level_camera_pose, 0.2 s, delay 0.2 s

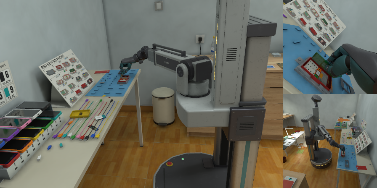R -174 552 1681, -38 92 11, -92 -39 4, 0, tips 15 41 122, 23 56 122, 7 53 123, -8 29 69, -17 31 61. Base. Camera 1405, -3 40 91, 100 7 0
R457638670462592511408461504000t500500500i500500500m500500500r500500500l500500500 B500500500

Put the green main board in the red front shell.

R456640670460591511408460502000t500506498i500498500m500496498r500500498l501500501
